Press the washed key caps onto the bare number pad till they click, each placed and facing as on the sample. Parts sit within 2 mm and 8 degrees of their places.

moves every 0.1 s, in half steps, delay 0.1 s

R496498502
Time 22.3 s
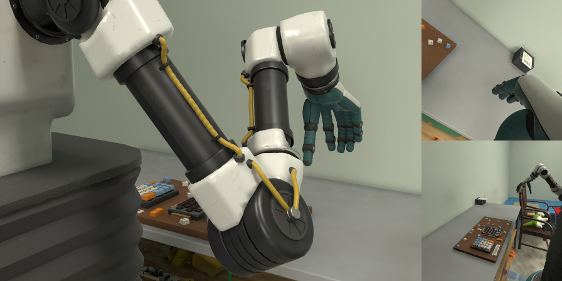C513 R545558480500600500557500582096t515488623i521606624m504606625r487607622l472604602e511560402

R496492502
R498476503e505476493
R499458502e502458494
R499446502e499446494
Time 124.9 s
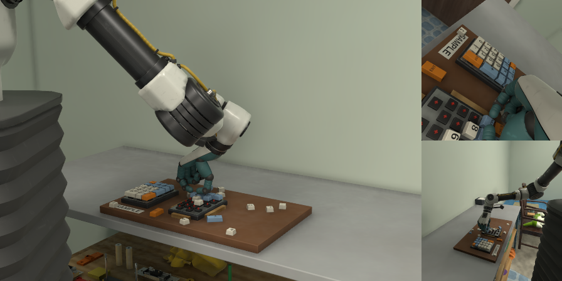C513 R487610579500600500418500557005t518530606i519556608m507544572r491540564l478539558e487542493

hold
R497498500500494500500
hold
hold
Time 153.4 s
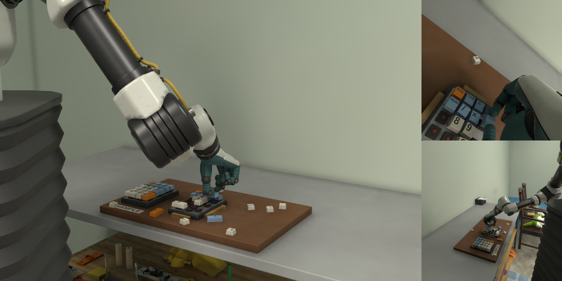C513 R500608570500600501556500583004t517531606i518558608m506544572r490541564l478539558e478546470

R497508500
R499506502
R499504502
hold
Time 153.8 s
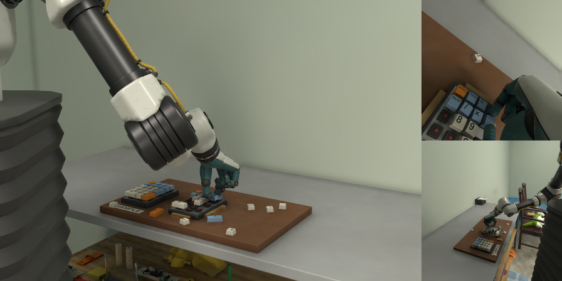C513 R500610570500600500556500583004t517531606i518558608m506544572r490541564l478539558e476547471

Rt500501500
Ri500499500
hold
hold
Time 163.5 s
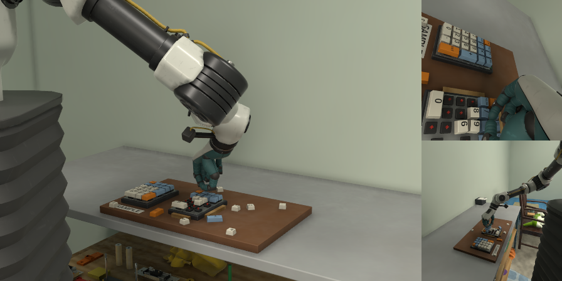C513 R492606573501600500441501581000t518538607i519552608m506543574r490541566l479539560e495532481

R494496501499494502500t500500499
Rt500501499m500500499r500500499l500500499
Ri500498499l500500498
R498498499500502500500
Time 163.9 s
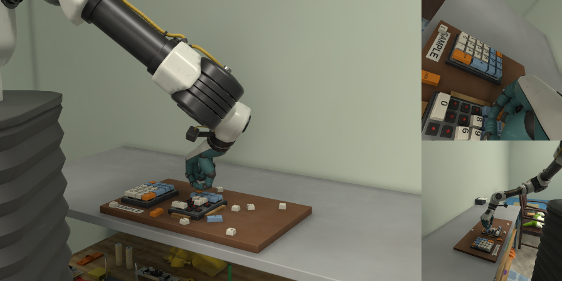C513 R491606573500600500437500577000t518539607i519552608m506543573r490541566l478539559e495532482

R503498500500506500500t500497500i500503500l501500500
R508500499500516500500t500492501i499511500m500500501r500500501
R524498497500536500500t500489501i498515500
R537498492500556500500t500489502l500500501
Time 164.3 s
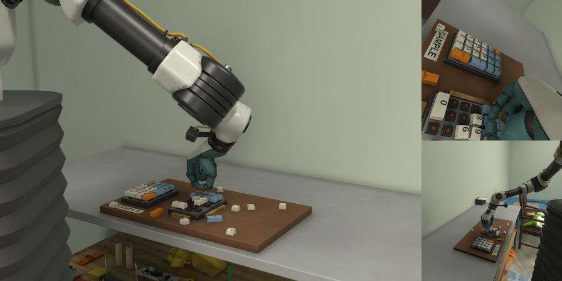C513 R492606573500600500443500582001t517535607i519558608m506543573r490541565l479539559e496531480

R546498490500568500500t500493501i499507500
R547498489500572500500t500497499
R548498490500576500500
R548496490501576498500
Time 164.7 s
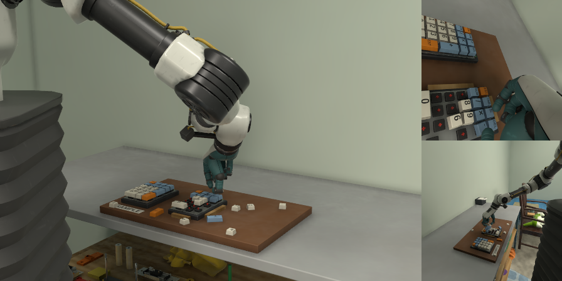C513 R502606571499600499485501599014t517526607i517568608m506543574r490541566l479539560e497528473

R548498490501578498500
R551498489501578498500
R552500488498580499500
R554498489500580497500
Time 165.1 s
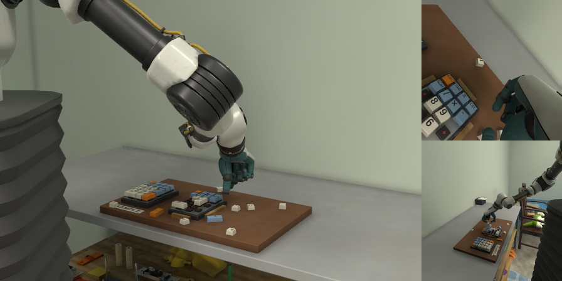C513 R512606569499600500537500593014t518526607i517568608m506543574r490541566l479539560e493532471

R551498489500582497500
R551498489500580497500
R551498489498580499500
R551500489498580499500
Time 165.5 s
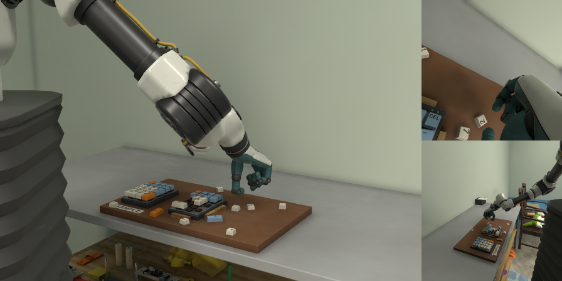C513 R522606566500600500580500561014t518526607i517568608m506543574r490541566l479539560e488539475

R546508490498576499500
R543516491498568499500
R529520493498548499500
R515518496498528499500
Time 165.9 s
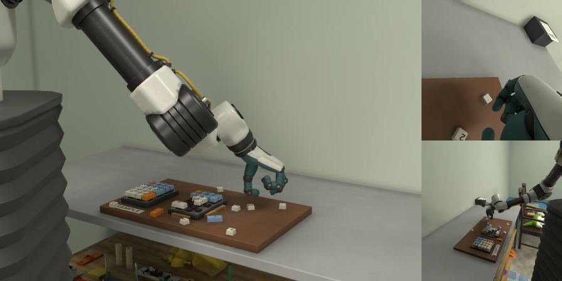C513 R532608564500600500599500516014t518526607i517568608m506543574r490541566l479539560e483545484

R504510498
R500502500498504499500
hold
R497498500
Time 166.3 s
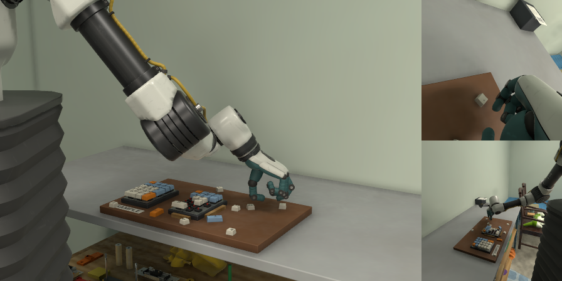C513 R533611564500600500600500508014t518526607i517568608m506543574r490541566l479539560e481547487

hold
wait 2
R498496499
hold
hold
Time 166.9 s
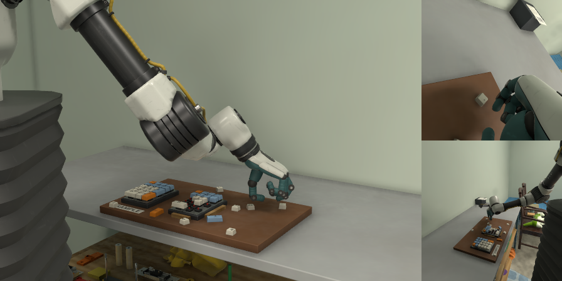C513 R533611564500600500600500508014t518526607i517568608m506543574r490541566l479539560e481547486

hold
R494484501500496500500
R487474501500488500500
R476472503500470500500
R463480504500454500500
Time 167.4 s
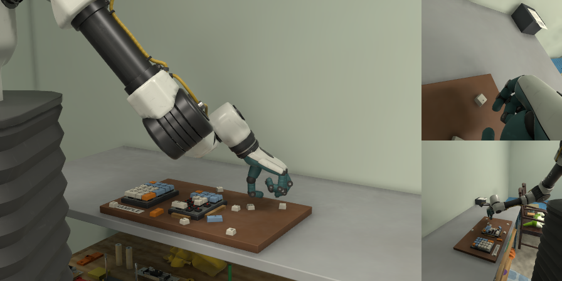C513 R531607564500600500599500517014t518526607i517568608m506543574r490541566l479539560e483545483

R455486505500440500500
R449492506500434500500
R448502508502430501500
R448512508502432501500
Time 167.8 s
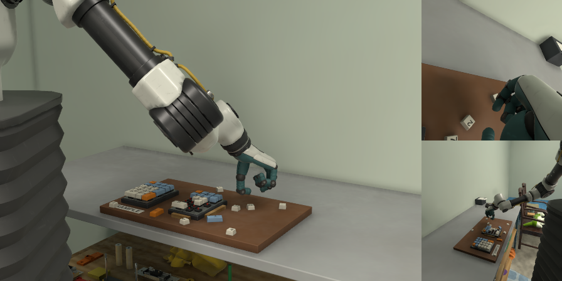C513 R522606565500600500582500557014t518526607i517568608m506543574r490541566l479539560e487539473

R451522507502436501500
R457530506500444500500
R469530505500460500500
R482522505500476500500
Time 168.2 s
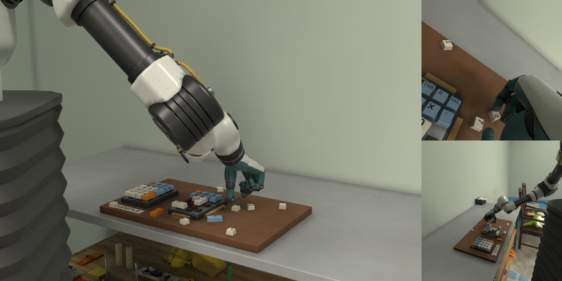C513 R514612566501600500555500583014t518526607i517568608m506543574r490541566l479539560e486539470

R491512503
hold
hold
hold
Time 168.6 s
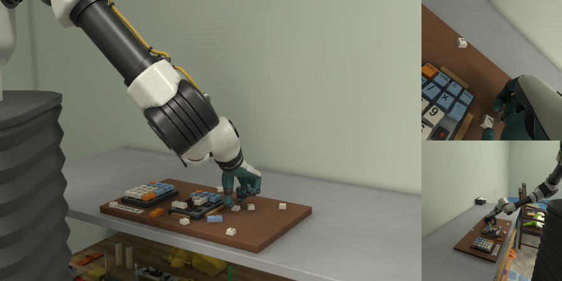C513 R513614566500600500552500586014t518526607i517568608m506543574r490541566l479539560e485540470

R500504500500500500500t500505500i501495500
R502510501500498500500
R502508501i500495500
R499502502t500502500i500495500
Ri500495500
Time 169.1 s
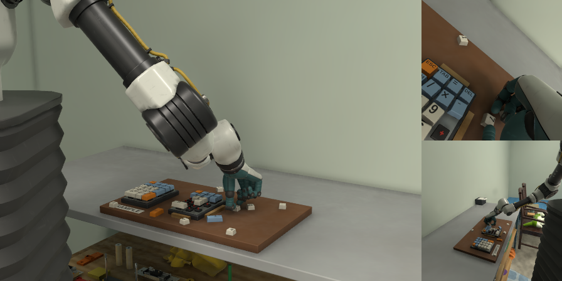C513 R513615566500600500551500586007t518531607i518563608m506543574r490541566l479539560e484541471

Rt500501500i501495500
Rt500503500i501494500
Rt500504500i501494500
Rt500500499i500499499
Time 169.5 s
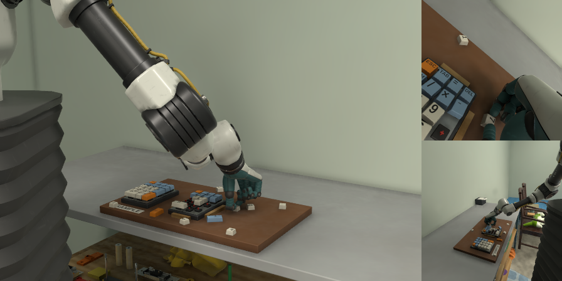C513 R513615566500600500551500586004t517532607i518558609m506543574r490541566l479539560e484541471

Rm500500499r500500499l500500499
Rr500500498
Rm500500498l500500498
hold
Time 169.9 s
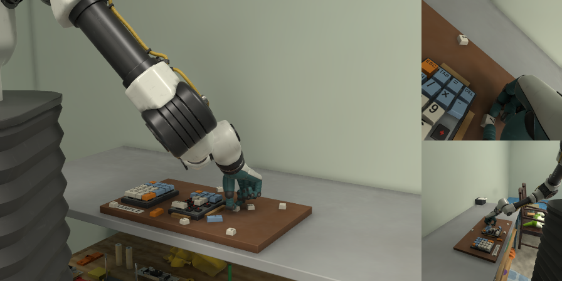C513 R513616566500600500551500586004t517531606i518558608m506543573r490541565l478539559e484541471

hold
R499482502
R497466500500498500500
R493458503500488500500
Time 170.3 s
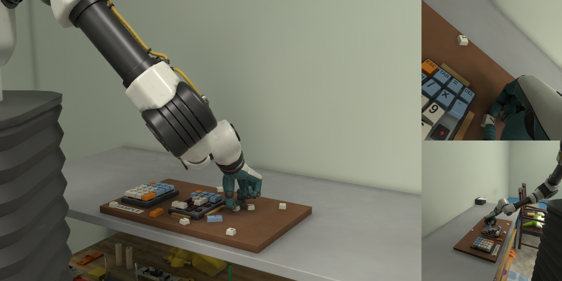C513 R513614567500600500551500586004t517531606i518558608m506543572r490540564l478539558e486539470

R482460505500476500500
R469466510500454500500
R455472512500436500500
R448482515500426500500
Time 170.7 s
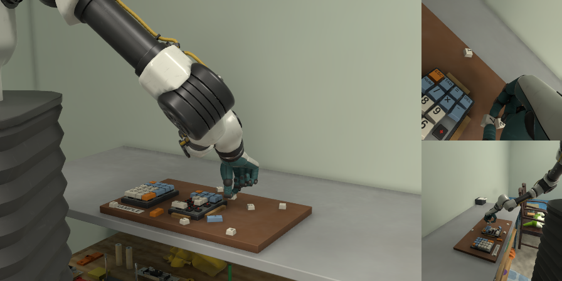C513 R509607567500600500531500595004t517531606i518558608m506543572r490540564l478539558e494530469

R448490515500426500500t500501500
R450496516500426500500
R450496516499426502500
R448496515499424502500
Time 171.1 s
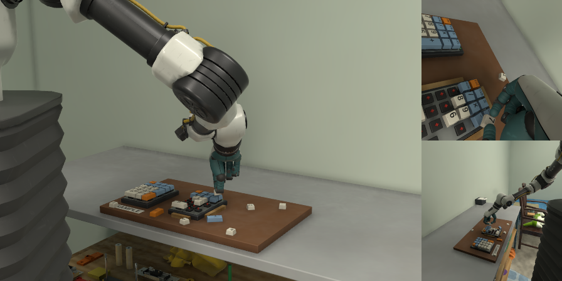C513 R500606570501600500481500598004t517532607i518558608m506543572r490540564l478539558e497527474

R445496516499420502500i500498499
R443498516500418500500
R444500514502422501500
R455502512500438503500
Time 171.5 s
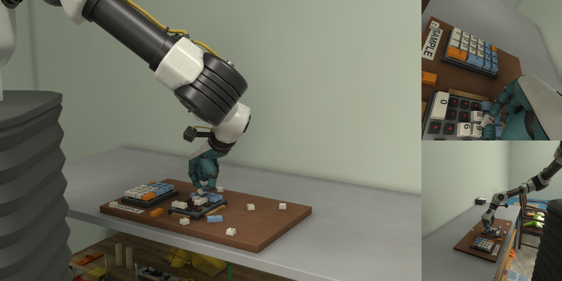C513 R490606573501600500434501575004t517532607i518558608m506543572r490540564l478539558e494534483

R470504508499460502500
R484504506499478502500
hold
hold
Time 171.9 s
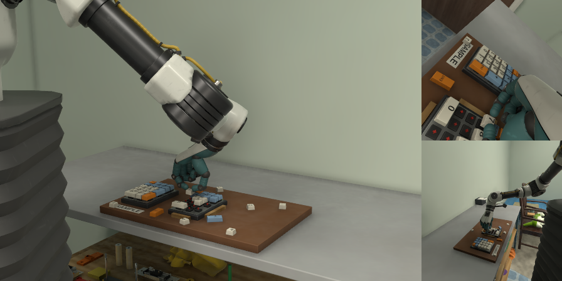C513 R484607575500600500417499555004t517532607i518558608m506543572r490540564l478539558e490539488

hold
R498502499498502499500
R498508499
R498510499500502500500
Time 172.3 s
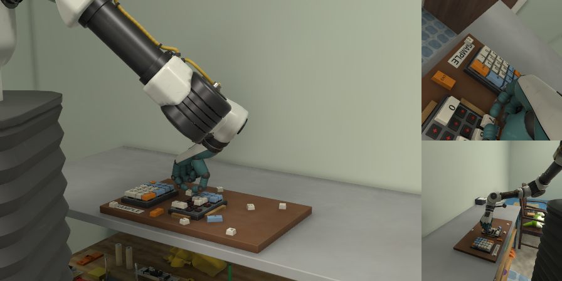C513 R484608574500600499417500556004t517532607i518558608m506543572r490540564l478539558e490539489

R497508500
R497506500
hold
hold
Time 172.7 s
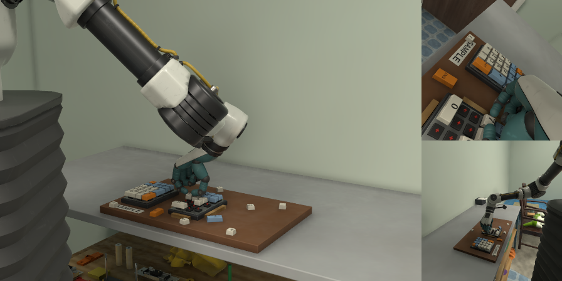C513 R485610574499600500417500556004t517532607i518558608m506543572r490540564l478539558e489540489

R497498500
hold
hold
hold
Ri500499500
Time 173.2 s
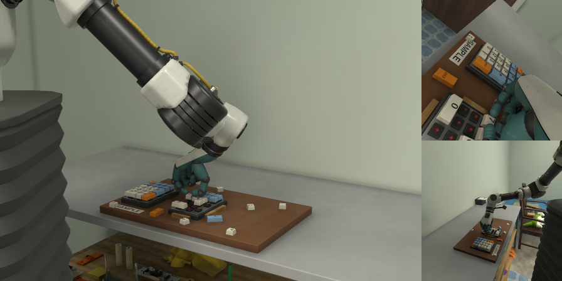C513 R484610574499600500417500556004t517532607i518558608m506543572r490540564l478539558e489541489

Ri500499500
Rt500498500i500502500
Rt500495500i500505500
Rt500493500i499510499m500500501r500500501l500500501
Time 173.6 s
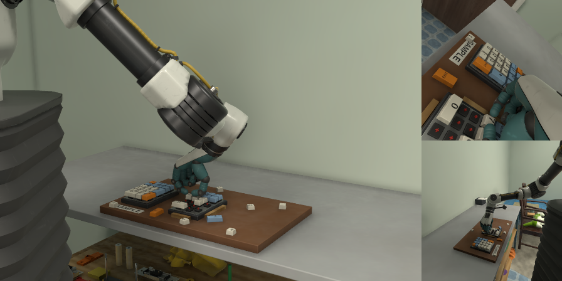C513 R484610574499600500417500556005t517531607i518559608m506543572r490540564l478539558e489541489

Rt500496500
Rm500500502
Ri500501500r500500501l501500501
hold
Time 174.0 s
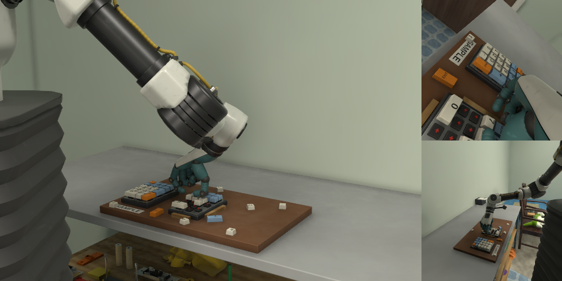C513 R484610574499600500417500556015t517526607i517568607m506543574r490540565l478539559e489541489

R498494499r500500501
R498492499
R498488499
R497490500
hold
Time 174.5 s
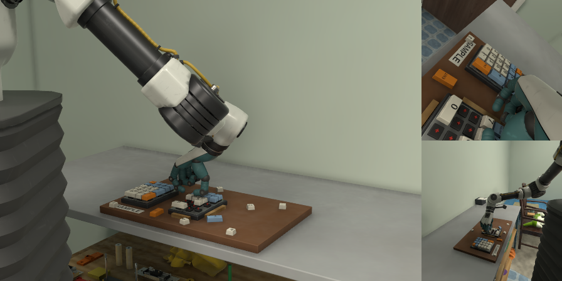C513 R484609574499600500417500556014t517526607i518568608m506543574r490540566l479539559e490540488

hold
R487496508503500502500
R478498514505500506500
R478500514506500509500
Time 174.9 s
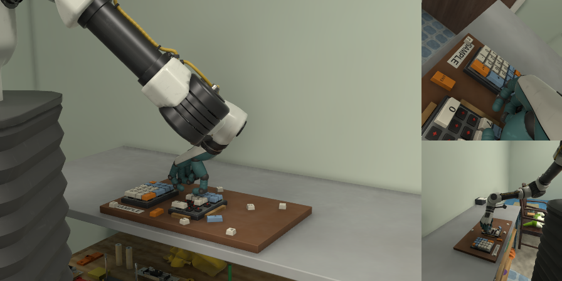C513 R482608576498600502417497556014t517526607i518568608m506543574r490540566l479539559e489540489

R486504510
R492508504
R494512501
R497514498
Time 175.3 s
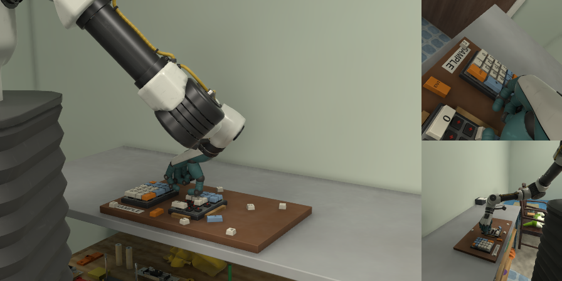C513 R481610577495600503417494556014t517526606i518568608m506543574r490540566l479539559e487542490

R497518498
R497516500t500500501
hold
hold
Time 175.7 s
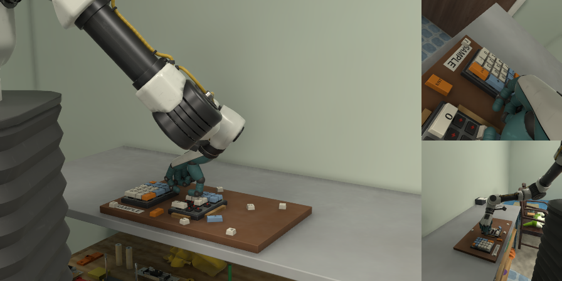C513 R481611577496600503417495556013t517527604i518568608m506543574r490540566l479539559e486543490

Rt500499504
Rt500498504
R494506501t500498505
R494492501
R498482503500504503500t500498504
R505478511502508501500
